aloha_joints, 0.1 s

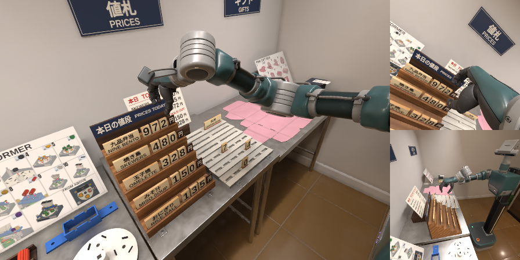R joints 75 10 -57 102 21 -103 61, 603 78 303, 34 2 -94, 94 -1 34, 40, tips 15 20 124, 24 75 125, 6 75 125, -10 40 66, -21 39 60. Torso joints 689. Base. Camera 152 292 519, 68 -49 -54, -63 -77 -9
[1.312, 0.172, -0.991, 1.778, 0.366, -1.789, 1.058, 0.42, 0.015, 0.020, 0.124, 0.024, 0.075, 0.125, 0.006, 0.075, 0.125, -0.010, 0.040, 0.066, -0.021, 0.039, 0.060, 0.689, 0.000, 0.000, 0.000]

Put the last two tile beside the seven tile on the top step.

[1.431, 0.168, -1.096, 1.881, 0.494, -1.901, 1.232, 0.74, 0.015, 0.002, 0.124, 0.024, 0.092, 0.125, 0.006, 0.092, 0.125, -0.010, 0.040, 0.066, -0.021, 0.039, 0.060, 0.688, 0.000, 0.000, 0.000]
